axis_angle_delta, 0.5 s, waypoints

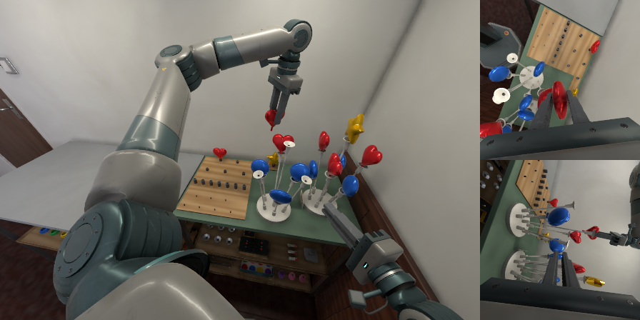R 500 87 240, 52 84 -12, 6 10 99, 9. L 626 402 389, 2 13 -99, 38 92 13, 35. Base. Head 46 38. Camera 115 65 650, 54 57 -62, 72 -69 0

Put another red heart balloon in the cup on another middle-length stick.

right position: 0.0 0.0 0.0; rotation: 0.30 -0.32 0.90 0.3; gripper: 1.0
left position: -3.2 -13.3 2.2; rotation: 0.20 -0.06 0.98 12.4; gripper: 3.5
base: 0.0 0.0 0.0
head: -0.1 0.0
